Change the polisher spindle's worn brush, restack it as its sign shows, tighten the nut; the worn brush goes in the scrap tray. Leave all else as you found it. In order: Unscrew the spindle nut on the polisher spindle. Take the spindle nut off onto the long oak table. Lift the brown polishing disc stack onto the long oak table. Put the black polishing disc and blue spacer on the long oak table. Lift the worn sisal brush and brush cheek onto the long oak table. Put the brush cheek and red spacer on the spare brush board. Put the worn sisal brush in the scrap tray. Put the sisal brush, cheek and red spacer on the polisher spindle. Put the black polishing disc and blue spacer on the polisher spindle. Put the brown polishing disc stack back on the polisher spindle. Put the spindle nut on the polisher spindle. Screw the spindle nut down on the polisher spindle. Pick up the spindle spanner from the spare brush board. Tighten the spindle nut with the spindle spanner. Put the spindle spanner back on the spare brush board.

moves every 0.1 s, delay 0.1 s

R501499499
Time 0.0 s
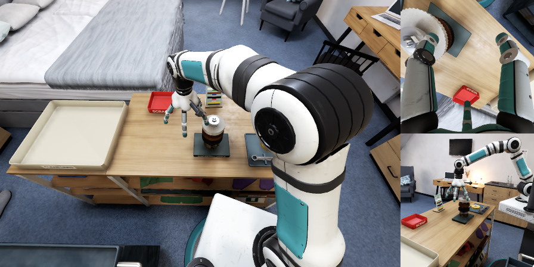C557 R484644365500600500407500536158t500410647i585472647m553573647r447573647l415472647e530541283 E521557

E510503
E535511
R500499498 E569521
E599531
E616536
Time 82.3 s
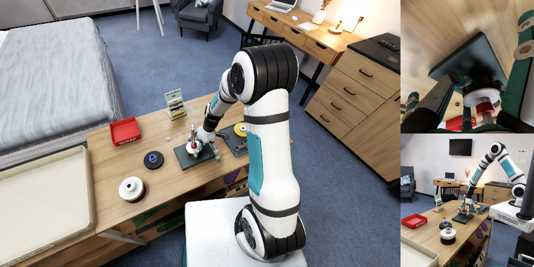C554 R501696370480598491411478460082t500504640i612464629m544557651r457557651l388464629e528550320 E495554

Rm489490501r511491501
R500498498t500506494m489491501
R500491498
R500480499
R501464499
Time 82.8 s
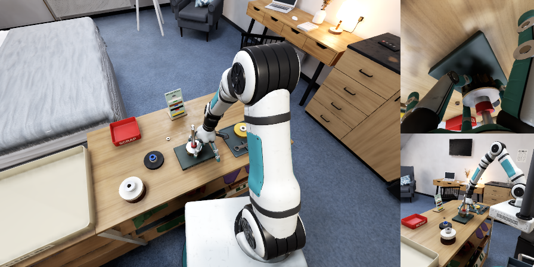C554 R501694370480598491411478460078t500502640i612464629m543556651r458555651l388464629e528549318 E495554

R501452499
R501445499
R501442499
R501442499
R501442499
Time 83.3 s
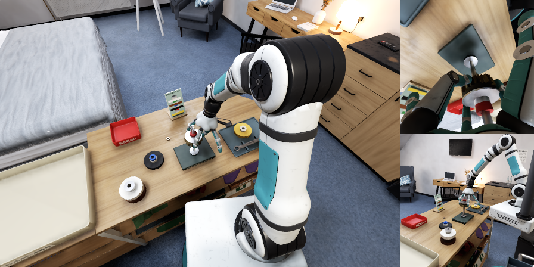C554 R501668370480598492411479460079t500502640i612464629m543556651r457555651l388464629e532539303 E495554

R501443499
R501446499
R501457499
R500469499
R500484500
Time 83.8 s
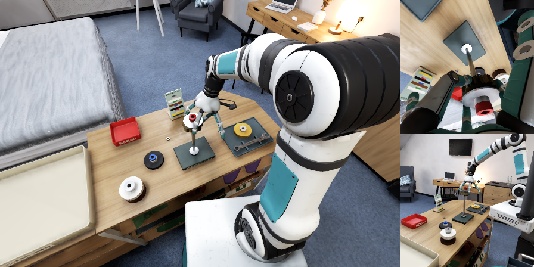C554 R501641370480598491411478460079t500503640i612464629m543556651r458555651l388464629e536533288 E495554

hold
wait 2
R502499499
hold
R502499499
R502499499
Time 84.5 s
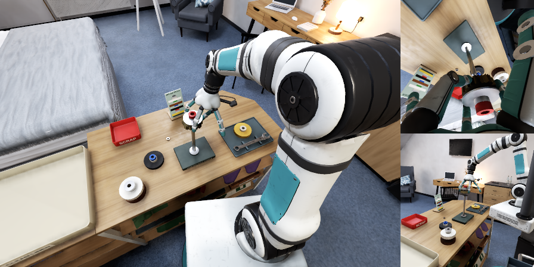C554 R501639370480598491411478460079t500503640i612464629m543556651r458555651l388464629e536533287 E495554

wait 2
R505499509500503500500
R508500521500507500500
R510501528500510500500
R511503529500510500500
R509507524501508500500
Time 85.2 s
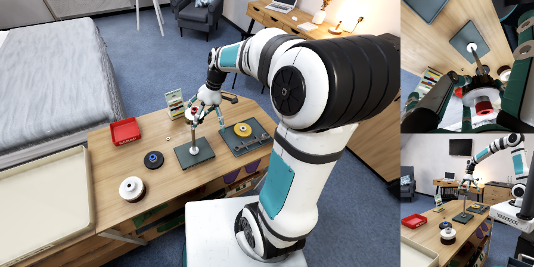C554 R503640378479598492408478467079t500503640i612464629m543556651r458555651l388464629e536534292 E495554

R507513518501507500500
R507525517500507500500
R508538520500507500500
R508546523500508500500
R509547524501508500500
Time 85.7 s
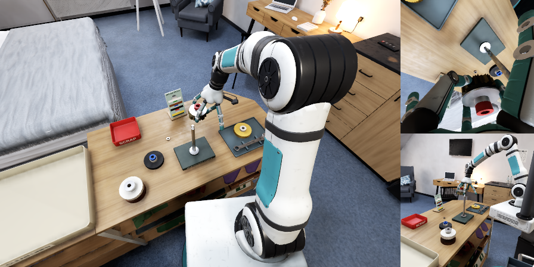C554 R507651390479598495404479481079t500503640i612464629m543556651r458555651l388464629e535540305 E495554

R509547523501508500500
R509548523501509500500
R509548524501509500500
R509548524501509501500
R509547524501508501500
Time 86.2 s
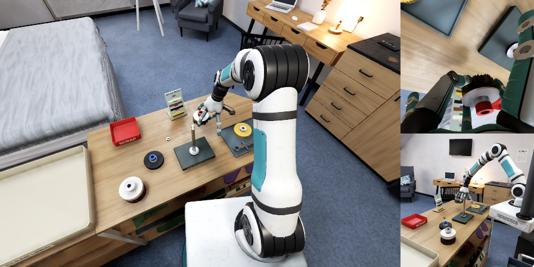C554 R511678403479598498402479496079t500503640i612464629m543556651r458555651l388464629e535553324 E495554

R509546523501508500500
R507540518501507500500
R505532511501505501500
R503521505
R501513501
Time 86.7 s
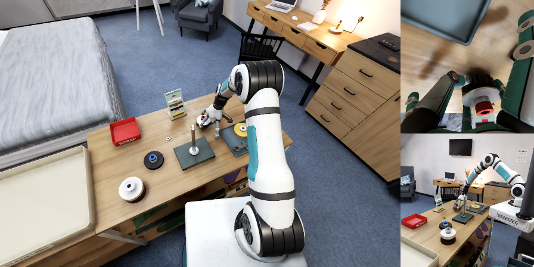C554 R515701413478598502403478509079t500503640i612464629m543556651r458555651l388464629e535570338 E495554

R500505499
hold
R501499499
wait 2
Rt500489507m503504500r497504500
Rt500482511m508512497r492512497
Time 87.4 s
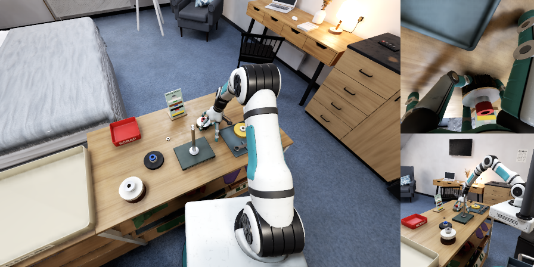C554 R515705414478598502403478509079t500503639i612464629m543556651r458555651l388464629e535572340 E495554

Rt500477512m508512496r492512496
Rt500476512m508512496r492512496
Rt500477510m505506498r495506498
Rt500477509
R502505498500500499500t500479508m502502499r498502499
